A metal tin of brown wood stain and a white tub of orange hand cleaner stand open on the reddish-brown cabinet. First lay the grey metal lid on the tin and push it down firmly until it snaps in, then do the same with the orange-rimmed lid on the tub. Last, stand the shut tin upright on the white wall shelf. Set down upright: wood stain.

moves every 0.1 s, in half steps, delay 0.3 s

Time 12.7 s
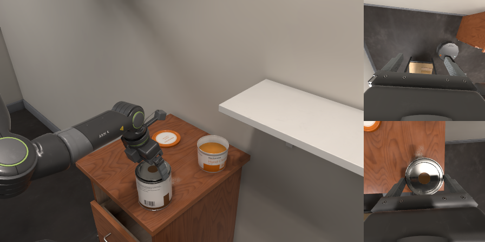C532 R478654419520596521572500431108e422592349 L292535636500600500570500429110e288502566

R500478500500500500460
R505486506500500500460
R512496514500500500460
R510500511
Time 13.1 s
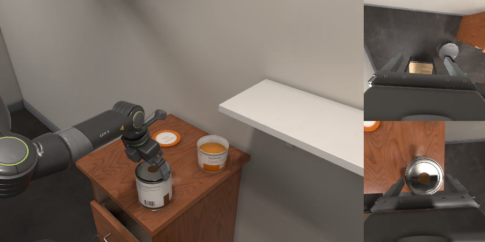C532 R478653418520596521572500431110e422591349 L292535636500600500570500429110e288502566

hold
R497498499500500500460
R496498497500500500473
hold
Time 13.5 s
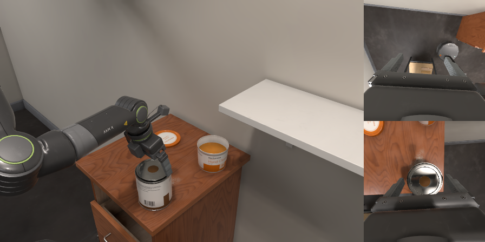C532 R480652421520596521572500431094e424592351 L292535636500600500570500429110e288502566

hold
hold
hold
hold
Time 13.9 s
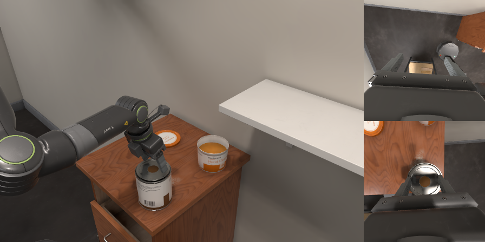C532 R480652421520596521572500431066e424592351 L292535636500600500570500429110e288502566

R499502498
R499506498
R497508499
R496510497
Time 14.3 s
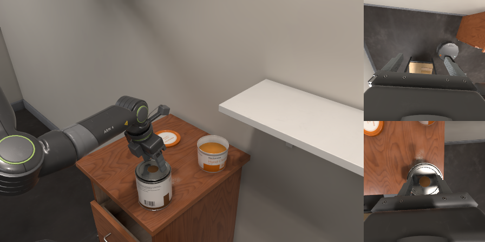C532 R480652421520596521572500431060e424592351 L292535636500600500570500429110e288502566

R498510496
R498514496
R499518498
R498522496
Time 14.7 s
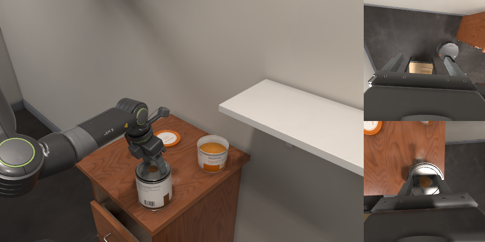C532 R480653421520596521572500431060e423594352 L292535636500600500570500429110e288502566

R500526496
R500532496
R500534496
R500540496
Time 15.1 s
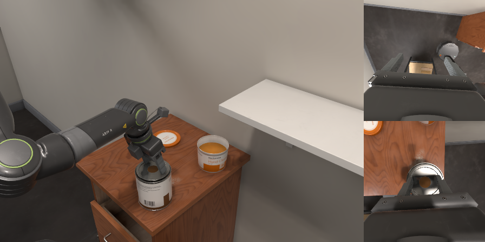C532 R480654421521595521572499431060e423595352 L291535636500600500570500429110e288502566

R505504497500500500500
R503504496499500503500
hold
R496504497 L495498496
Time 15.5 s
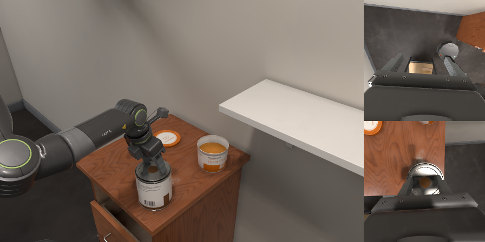C532 R480654421521595521572499431060e423595353 L290535636500600500570500429110e288502567

hold
L497498495
R496502497500500500535
R497488508502502499500 L500500496
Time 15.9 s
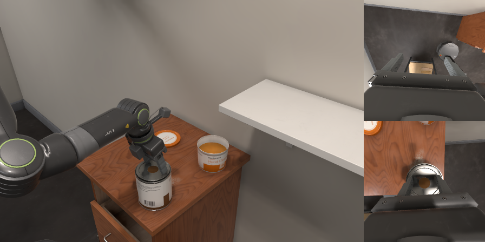C532 R480654421520596521572500431060e424594352 L292535636500600500570500429110e288503567

R500472525504502498500
R506470555504500495500
R511482582504500495500
R514492596504500495500
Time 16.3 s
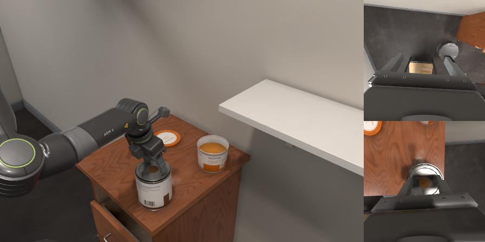C532 R480652423521595522572500430060e425594353 L292535636500600500570500429110e288502566

R514498601504500495500
R514506601504502495500
R513512599504502495500
R512520597506500495500
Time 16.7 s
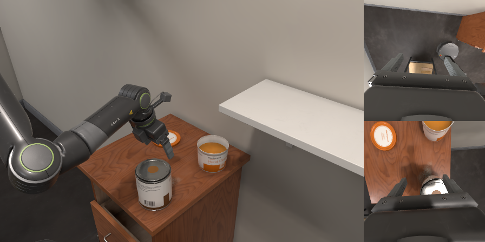C532 R482649438523594524572500430095e427605365 L292535636500600500570500429110e288502566

R513528595506500495500
R513534595504502495500
R515534594504502495500
R514536592506500495500
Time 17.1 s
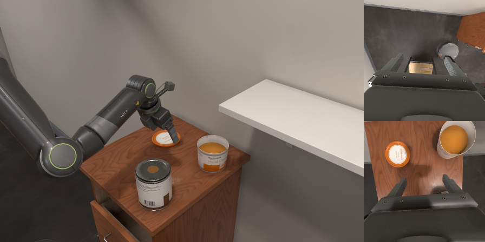C532 R486652460527592528571500430095e426619390 L292535637500600500570500429110e288502566

R513536590506500495500
R513536590506502495500
R515536589504502495500
R512542579504502495500
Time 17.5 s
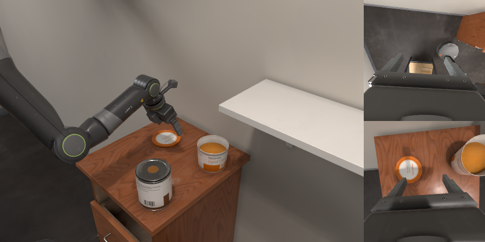C532 R489660482530590531571501429095e423625412 L291535637500600500570500429110e287502566

R510548567504502495500
R507548539504500495500
R504540512
R503524496
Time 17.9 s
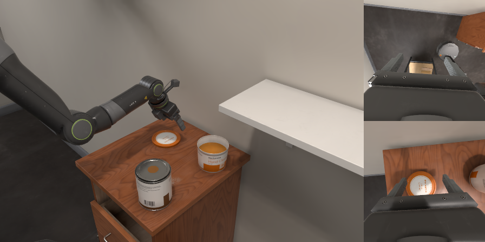C532 R492670504533588533570501429095e422623434 L291535637500600500570500429110e287502566

hold
hold
R500500496
R500502496
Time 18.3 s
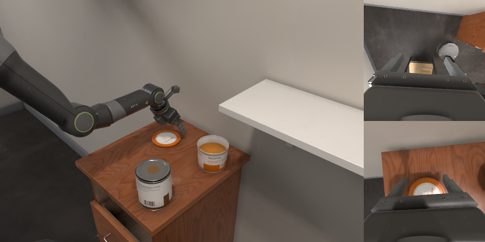C532 R493677508534587534570500429095e422622437 L291535637500600500570500429110e287502566

R503510496498500501500
R503520496
R500522496
R495522491
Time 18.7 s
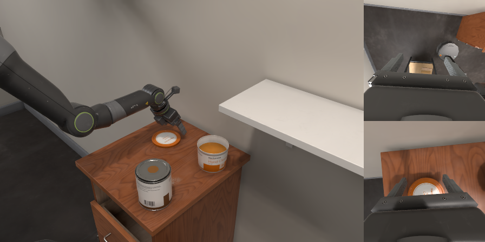C532 R493678508534587535570500429095e422622437 L291535637500600500570500429110e287502566

R492516489
R488506486
R475500474
R462498461
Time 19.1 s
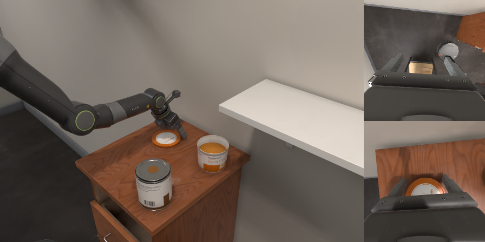C532 R493683507534588534570500429095e422622437 L292535637500600500570500429110e287502566

R447500446
R437498436
R433500431500502500500
R431500432
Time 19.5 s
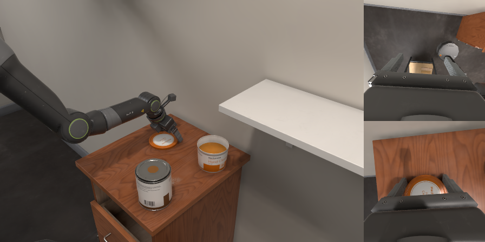C532 R486683501534588534570500429095e414628429 L292535637500600500570500429110e287502566

R431500432500500500500
R433500431
R433500431
R430502430
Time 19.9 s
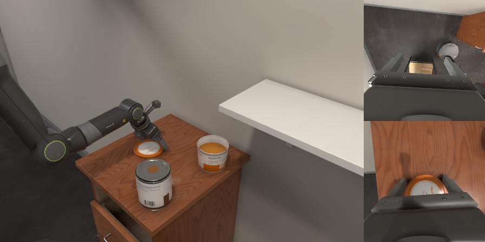C532 R472683486535588533570500428095e399635414 L291535636500600500570500429110e287502566

R433500431
R433500431
R435500435
R438502437
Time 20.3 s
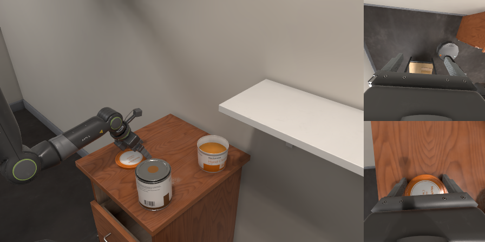C532 R458683474535588534570500428095e387637403 L291535637500600500570500429110e288502566

R451500449
R465500462
R481500481
hold
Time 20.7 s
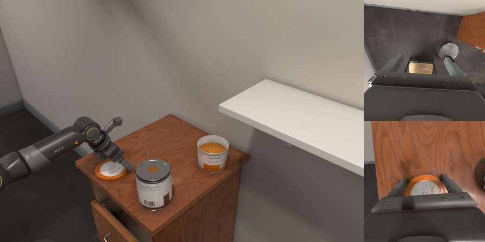C532 R443683458535588533570500428095e369635388 L291535636500600500570500429110e288502566

R501500497
hold
hold
hold
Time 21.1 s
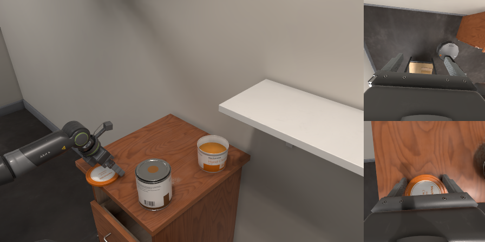C532 R439683455535588534570500428095e366635386 L291535636500600500570500429110e288502566

R501500497
R503500496
hold
R501500497
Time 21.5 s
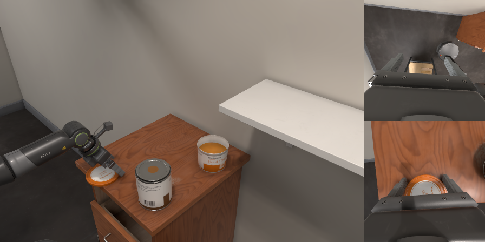C532 R439683455535588534570500428095e366634386 L291535636500600500570500429110e288502566

hold
hold
R502480499505504497500
R505462502512510496500
R506454503523520492500
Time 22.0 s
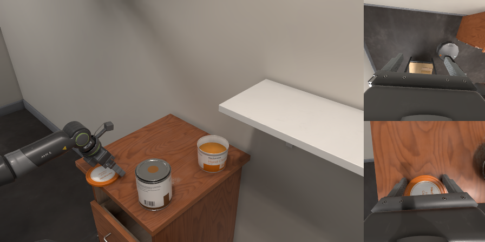C532 R439683455535588533570500428095e367634386 L291535636500600500570500429110e288502566

R505454502534530487460
R500460496541536488460
R494468489545536490460
R486478482545536495500
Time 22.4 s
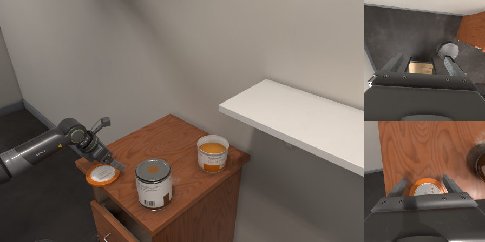C532 R441674456545579541559508420095e362633383 L292535636500600500570500429110e288502566

R479488473542538498460
R474498466543538500460
R470504464544536502500
R467504463545534504500
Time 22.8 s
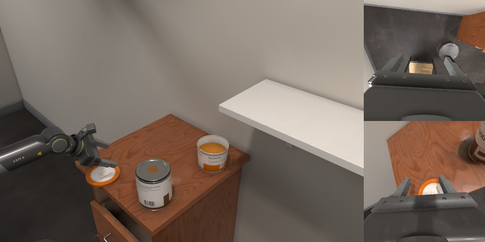C532 R438669452561562549535534413061e347628379 L291535636500600500570500429110e288502566

R467504463544532502500
R475504470534524500500
R484502479522512500500
R490502485516508501500
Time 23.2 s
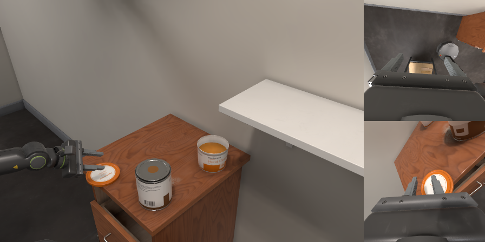C532 R431670445573547549512562423035e333621378 L291535636500600500570500429110e288502566

R489502488514508502500
R490502485515508499500
R490502480515508499500
R481504476522508500500
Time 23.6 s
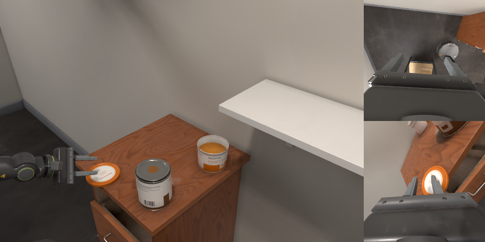C532 R428670442577541549506572431035e330619378 L291535636500600500570500429110e288502566

R466506468540508499500
R459514465552504500500
R469524471556496500500
R481534485556488503500
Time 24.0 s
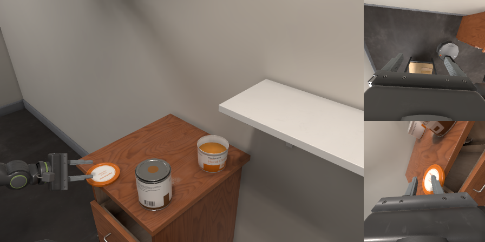C532 R423671437581530551502585447035e326616376 L291535636500600500570500429110e288502566

R496546500550482505500
R504546507541482506500
R505532506528488506500
R502518504515492503500
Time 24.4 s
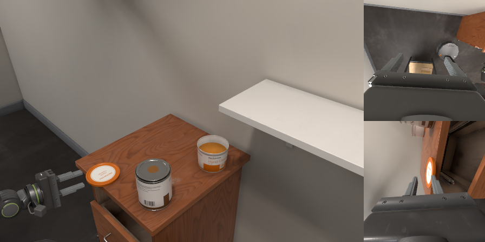C532 R418679433576508565502599485035e335620373 L291535636500600500570500429110e288502566

R498508501507496501500
hold
hold
hold
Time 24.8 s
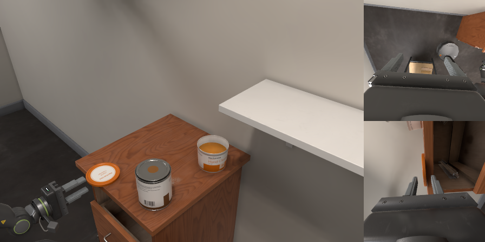C532 R419684435571500570500600500035e343624374 L292536636500600500570500429110e288502567

R508498503
R514498506
R513498507
R507498505
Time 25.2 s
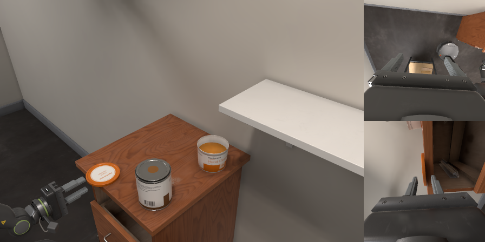C532 R419684435571500570500600500035e343624375 L291535636500600500570500429110e288502566

hold
R502500499
R501500497500502500465
hold
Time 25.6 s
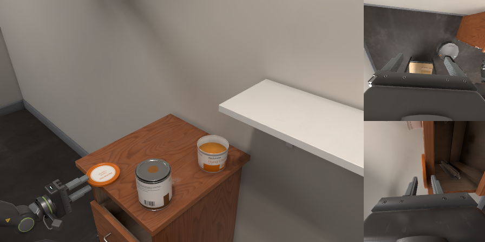C532 R421683437571500570500600500035e344625375 L292535636500600500570500429110e288502566

R501500497500500500500
hold
hold
hold
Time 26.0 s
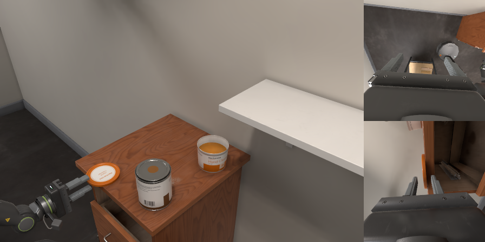C532 R421683437572500570500600500035e344625376 L291535636500600500570500429110e288502566

hold
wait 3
R505474497500506500500
R515446499500514500500
R530426502500518500500
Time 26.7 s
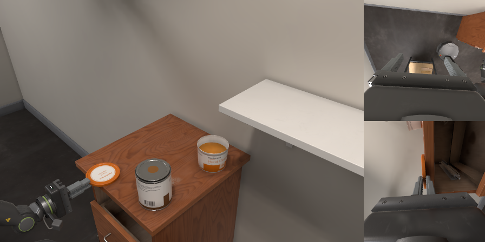C532 R422683437571500570500600500008e345625375 L291535636500600500570500429110e288502566

R549416508500518500500
R567418512500520500500
R580428515502522499500
R591450518502524499500
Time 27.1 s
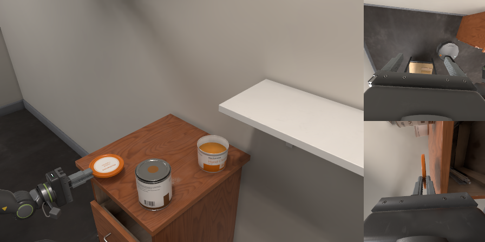C532 R427671438578501562500600499008e339622374 L291535636500600500570500429110e288502566

R601470520500524500500
R604486523500522500500
R607498523500522500500
R607502523500524500500
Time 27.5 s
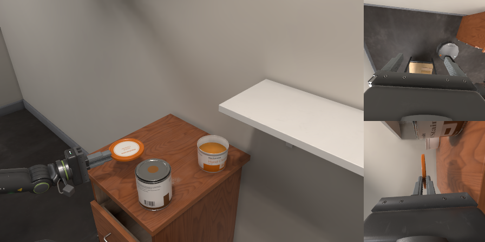C532 R448657442588500547500600500008e346626377 L292535636500600500570500429110e288502566

R607502523500524500500
R605502524500524500500
R606502526498524501500
R606504526498522501500
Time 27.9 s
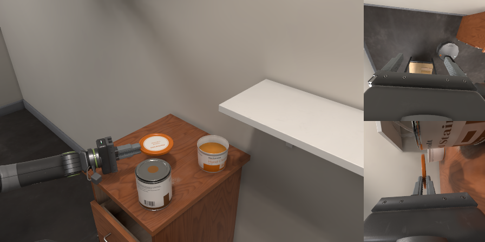C532 R471656449595500532500600500008e366634386 L292535636500600500570500429110e288502566

R605504524500522500500
R601504520500518500500
R594504516501514502500
R573504507501510502500
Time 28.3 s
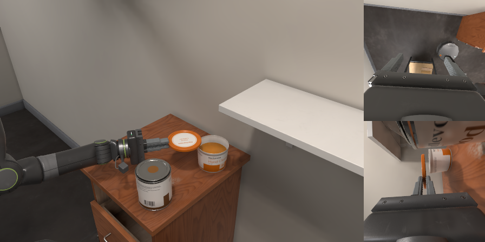C532 R491656455598500519500600500008e381637396 L291535637500600500570500429110e288502566

R551504503
R526502498
hold
hold
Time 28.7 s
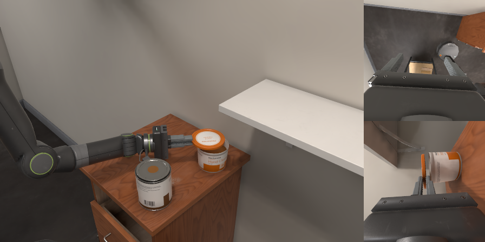C532 R511658459600500510500600500008e402634408 L292535637500600500570500429110e288502566

hold
R500506496
R502514495499498498500
R502516495
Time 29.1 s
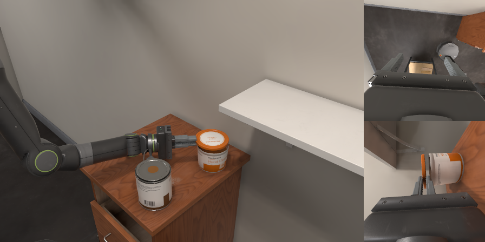C532 R512657459600500510500600500008e403634408 L291535636500600500570500429110e287502566

R500514496
R500510496
R498506496500500500515
R499504498
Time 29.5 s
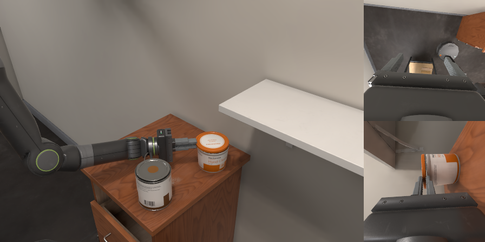C532 R512661458599500511500600500008e404634409 L292535637500600500570500429110e288502566

hold
R501502497
hold
hold
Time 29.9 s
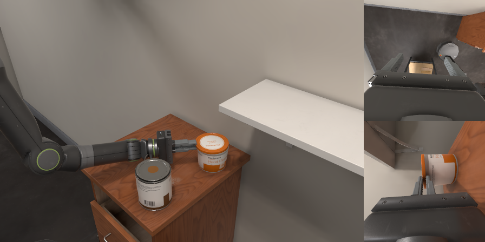C532 R512661458599499511501600500008e404634410 L291535637500600500570500429110e288502566

R498498496
R491498496
R485498497
R487488498
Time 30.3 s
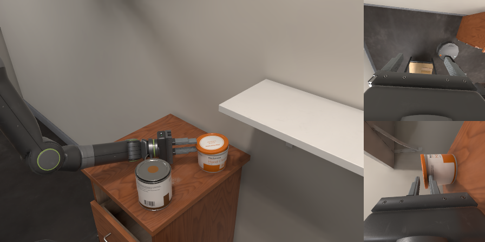C532 R512662458599500511501600499023e404634410 L292535637500600500570500429110e288502566

R494480501
R504482500
R511488499
R512492498
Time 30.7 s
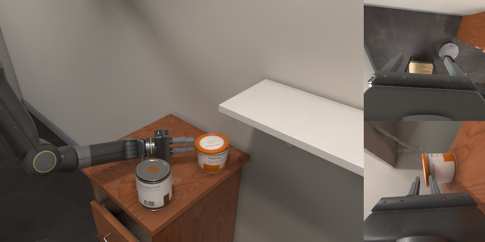C532 R509660458599500511500600500023e402635408 L291535637500600500570500429110e288502566

R510498497
hold
R501494497
R492476497
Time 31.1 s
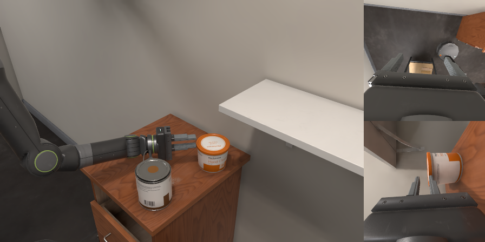C532 R512658459599500511500600499023e403634408 L292535637500600500570500429110e288502566

R485454497
R488430495
R494412497499498498500
R500424500489486492500
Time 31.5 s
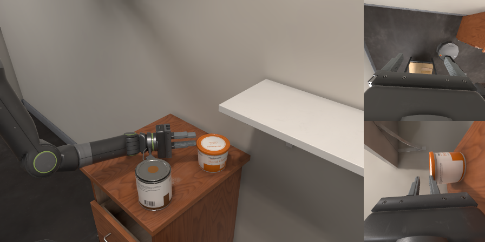C532 R511655459599500511500600499023e403634407 L292535637500600500570500429110e288502566

R505446504478474484500
R505462506469468480500
R505470506467464479500
R504474507463464481500
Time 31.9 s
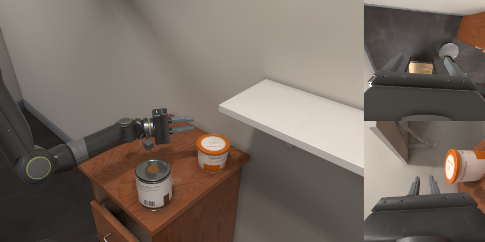C532 R510638459598495521506599492023e402633398 L291535637500600500570500429110e288502566

R504474507461466482500
R504476507460466485500
R503482505460468487500
R505486504458470488500
